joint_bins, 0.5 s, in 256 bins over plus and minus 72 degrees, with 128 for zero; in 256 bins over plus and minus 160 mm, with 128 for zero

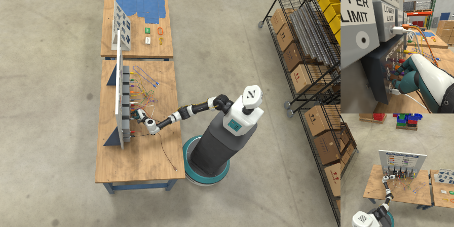R joints 24 35 63 -33 -86 134, 421 -691 157, 31 -62 -72, -71 -66 26, 2, tips 13 35 123, 16 58 126, 7 45 62, -10 43 56, -22 42 51. Torso joints 359. Base. Camera 1050 -47 1968, -42 -21 -88, -64 76 12

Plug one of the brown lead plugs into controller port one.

124 129 134 130 125 128 0 128 128 128 128 128 128 128 128 128 128 128 128 128 128 128 128 128 128 128
